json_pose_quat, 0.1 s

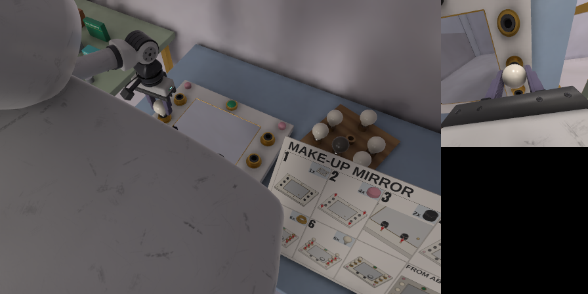R 568 302 84, 0 0 -100, -9 100 0, 43. Base. Camera 164 -209 787, 44 33 -83, 53 -85 -6
{"arm": {"position": [0.568, 0.302, 0.084], "rotation": [0.001, -0.046, 0.999, 0.002], "gripper": 0.043}, "base": [0.000, 0.000, 0.000]}

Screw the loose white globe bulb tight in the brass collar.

{"arm": {"rotation": [0.001, -0.066, 0.998, 0.004], "gripper": 0.058}}
